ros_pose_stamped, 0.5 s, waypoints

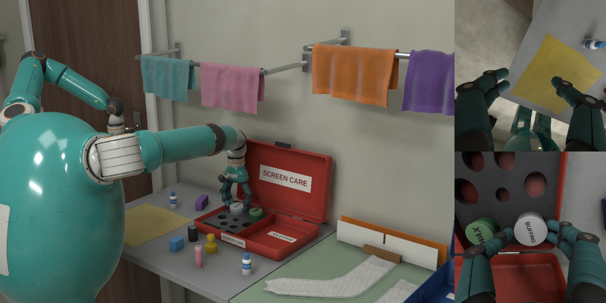R 613 -98 49, 0 0 -100, -1 100 0, 53, tips 0 -35 146, 12 35 146, -12 34 146. L 404 271 154, 1 0 -100, 45 -89 0, 70, tips 0 44 146, 12 -43 147, -12 -43 147. Base. Camera -788 -1342 846, 70 64 -31, 67 -74 -4
right_pose: {position: {x: 0.6134, y: -0.0984, z: 0.0491}, orientation: {x: -0.003, y: 1.000, z: 0.000, w: 0.001}}
right_gripper: {position: 0.0529}
right_thumb: {thumb_x: 0.0000, thumb_y: -0.0355, thumb_z: 0.1456}
right_index: {index_x: 0.0115, index_y: 0.0346, index_z: 0.1463}
right_middle: {middle_x: -0.0115, middle_y: 0.0344, middle_z: 0.1464}
left_pose: {position: {x: 0.4045, y: 0.2714, z: 0.1542}, orientation: {x: 0.973, y: 0.230, z: 0.006, w: 0.001}}
left_gripper: {position: 0.0698}
left_thumb: {thumb_x: 0.0000, thumb_y: 0.0442, thumb_z: 0.1457}
left_index: {index_x: 0.0115, index_y: -0.0427, index_z: 0.1465}
left_middle: {middle_x: -0.0115, middle_y: -0.0427, middle_z: 0.1465}
base: {forward: 0.0000, left: 0.0000, turn_left: 0.000}

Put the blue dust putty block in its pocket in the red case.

right_pose: {position: {x: 0.5820, y: -0.0991, z: 0.0818}, orientation: {x: -0.010, y: 1.000, z: 0.000, w: 0.001}}
right_gripper: {position: 0.0521}
right_thumb: {thumb_x: 0.0000, thumb_y: -0.0354, thumb_z: 0.1455}
right_index: {index_x: 0.0115, index_y: 0.0352, index_z: 0.1463}
right_middle: {middle_x: -0.0115, middle_y: 0.0345, middle_z: 0.1464}
left_pose: {position: {x: 0.4046, y: 0.2714, z: 0.1541}, orientation: {x: 0.973, y: 0.230, z: 0.006, w: 0.001}}
left_gripper: {position: 0.0696}
left_thumb: {thumb_x: 0.0000, thumb_y: 0.0445, thumb_z: 0.1457}
